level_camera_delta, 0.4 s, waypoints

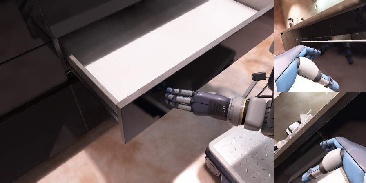R 502 255 909, -98 -1 -21, -21 9 97, 81, tips 13 -10 103, 18 89 104, 3 90 105, -11 90 102. L 114 450 366, -42 58 70, 89 40 20, 81, tips 13 10 103, 18 -89 104, 3 -89 105, -11 -90 102. Camera 1024, -2 77 64, 100 3 0

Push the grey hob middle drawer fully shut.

R500500500 L464501543499501500500
